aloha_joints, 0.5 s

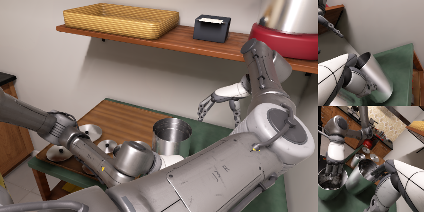R joints 81 22 -51 49 107 -91 -75, 729 -24 299, 0 0 -100, -45 89 0, 104, tips 9 -10 133, 25 112 135, 6 113 136, -12 113 131. L joints 36 25 -72 112 -9 -74 72, 558 -39 125, 27 -9 -96, -91 31 -29, 0, tips 18 -45 134, 25 -60 134, 6 -58 135, -11 -63 131. Torso joints 892. Base. Camera 153 -344 733, 58 62 -52, 75 -66 5
[0.626, 0.433, -1.261, 1.955, -0.165, -1.300, 1.250, 0.00, 0.018, -0.045, 0.134, 0.025, -0.060, 0.134, 0.006, -0.058, 0.135, -0.011, -0.063, 0.131, 1.406, 0.384, -0.898, 0.848, 1.863, -1.595, -1.314, 1.00, 0.009, -0.010, 0.133, 0.025, 0.112, 0.135, 0.006, 0.113, 0.136, -0.012, 0.113, 0.131, 0.892, 0.000, 0.000, 0.000]

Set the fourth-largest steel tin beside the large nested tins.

[0.615, 0.438, -1.260, 1.933, -0.180, -1.257, 1.252, 0.00, 0.018, -0.074, 0.119, 0.022, -0.045, 0.128, 0.006, -0.047, 0.129, -0.011, -0.059, 0.129, 1.407, 0.384, -0.898, 0.848, 1.863, -1.596, -1.313, 1.00, 0.009, -0.010, 0.133, 0.025, 0.112, 0.135, 0.006, 0.113, 0.136, -0.012, 0.113, 0.132, 0.891, 0.000, 0.000, 0.000]
